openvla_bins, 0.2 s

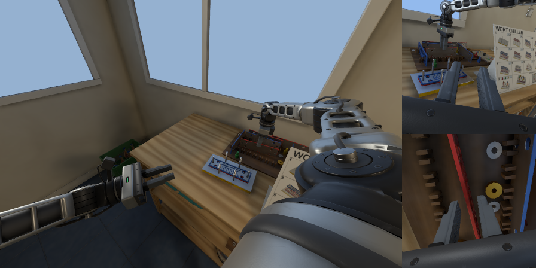R 324 49 741, 0 81 59, 46 -52 72, 25. L -96 114 401, 92 -24 32, 40 54 -74, 25. Base. Camera 1328, 0 -81 -59

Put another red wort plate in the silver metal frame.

128 134 132 128 128 128 58 128 128 128 128 128 128 57 128 128 128
